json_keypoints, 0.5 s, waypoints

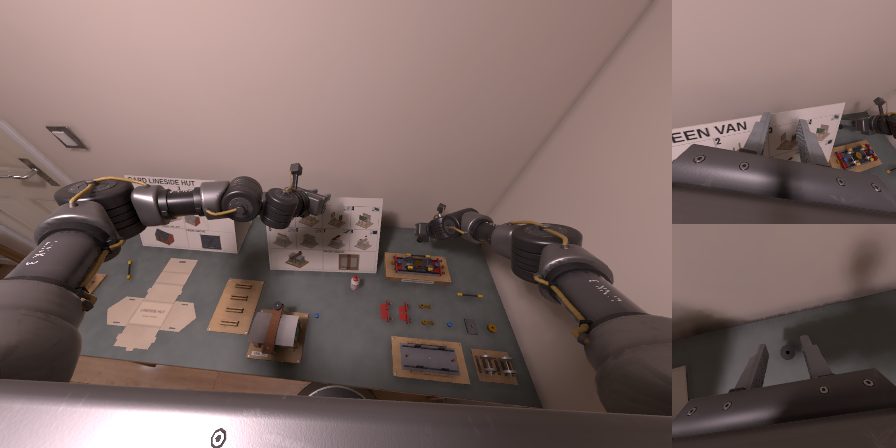R 727 -337 61, 56 -3 -83, -5 -100 0, 45. L 644 73 330, 78 -37 -50, -42 -91 1, 36. Base. Camera 128 3 805, 64 3 -76, 4 -100 0
{"right": {"points": [660.0, -334.3, 160.6, 728.3, -304.8, 60.9, 725.2, -370.1, 60.9]}, "left": {"points": [550.0, 116.9, 390.4, 632.4, 47.4, 330.6, 656.0, 98.6, 330.1]}, "base": [0.0, 0.0, 0.000]}

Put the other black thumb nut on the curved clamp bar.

{"right": {"points": [653.8, -333.0, 118.7, 722.4, -304.1, 19.0, 718.7, -369.4, 19.1]}, "left": {"points": [550.1, 116.8, 389.9, 632.4, 47.3, 330.0, 656.1, 98.4, 329.7]}, "base": [-0.1, 0.0, 0.000]}
